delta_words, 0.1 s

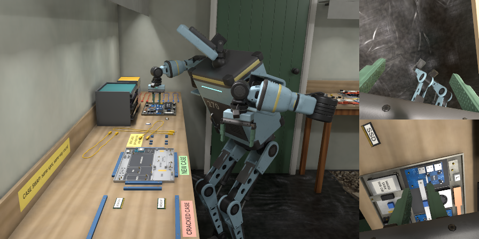R -150 506 2129, 0 100 -1, -100 0 -2, 27. L 236 439 1203, 0 100 0, -86 0 50, 110. Base. Camera 591, 0 28 96, 100 -1 0

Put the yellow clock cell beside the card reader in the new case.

R right 3 down 1 away 53 tipaway 1 L right 0 B500500500
